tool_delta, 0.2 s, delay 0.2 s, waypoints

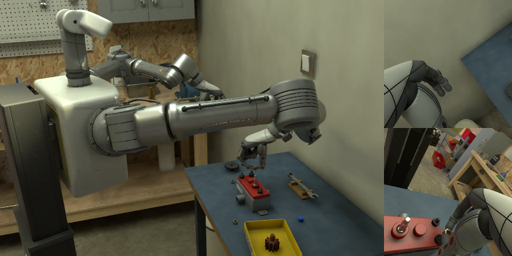R 180 601 1120, -6 100 2, -95 -7 32, 1, tips 18 39 122, 19 64 123, 7 49 68, -11 47 60. L 66 509 1414, 0 100 0, -96 0 -27, 69, tips 12 -8 134, 25 -93 136, 7 -93 135, -11 -43 71. Base. Camera 692, -1 37 93, 100 4 0

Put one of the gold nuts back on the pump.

R500499514500499524499t500506498i501494497m500500500r500500500 L499499501500500501501t500500500i501500500m500500500r500500500 B500500500
